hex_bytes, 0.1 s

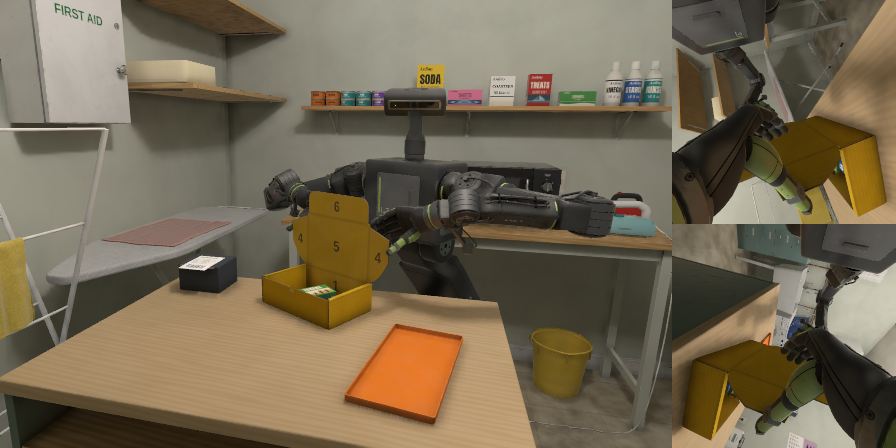R -51 282 1216, -4 49 -87, 100 1 -4, 96, tips 18 -27 117, 21 87 127, 4 81 126, -12 82 122, -29 89 109. L 110 283 1067, -87 48 -12, 13 -2 -99, 95, tips 18 30 115, 21 -80 125, 4 -80 126, -13 -81 121, -28 -84 109. Base. Camera 445, 0 21 98, 100 -1 0

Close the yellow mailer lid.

7E27F78257F681481102D8008008008008008008008008008008008008037F380E7E880782C8118287FF027800800800800800800800800800800800800800800800800800800
